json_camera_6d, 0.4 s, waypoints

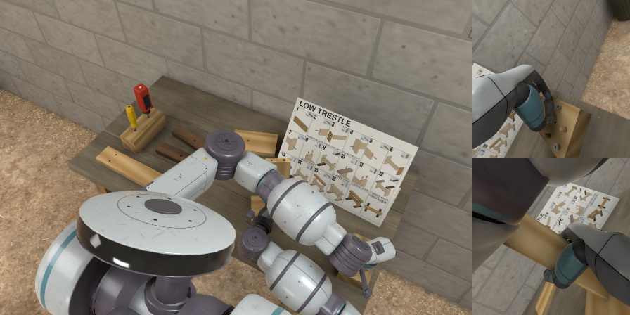R 123 57 1339, -17 -74 64, 98 -16 8, 25, tips 21 29 150, 29 81 151, 5 67 151. L 408 311 1248, 2 41 91, -91 38 -15, 0, tips 24 -46 132, 28 -69 135, 8 -54 89. Base. Camera 1222, -4 -64 -77
{"right": {"position": [0.123, 0.057, 1.339], "rotation": [-0.043, -0.649, -0.760, 0.984, -0.161, 0.082], "gripper": 0.025, "thumb": [0.021, 0.029, 0.150], "index": [0.029, 0.081, 0.151], "middle": [0.005, 0.067, 0.151]}, "left": {"position": [0.408, 0.311, 1.248], "rotation": [0.412, 0.828, -0.381, -0.911, 0.384, -0.151], "gripper": 0.000, "thumb": [0.024, -0.046, 0.132], "index": [0.028, -0.069, 0.135], "middle": [0.008, -0.054, 0.089]}, "base": [0.000, 0.000, 0.000]}

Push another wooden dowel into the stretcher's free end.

{"right": {"position": [0.122, 0.058, 1.340], "rotation": [-0.044, -0.649, -0.760, 0.983, -0.163, 0.083], "gripper": 0.009, "thumb": [0.024, 0.072, 0.135], "index": [0.029, 0.064, 0.146], "middle": [0.006, 0.058, 0.148]}, "left": {"position": [0.408, 0.311, 1.248], "rotation": [0.414, 0.827, -0.380, -0.910, 0.385, -0.154], "gripper": 0.001, "thumb": [0.025, -0.048, 0.132], "index": [0.028, -0.068, 0.135], "middle": [0.009, -0.054, 0.084]}, "base": [0.000, 0.000, 0.000]}
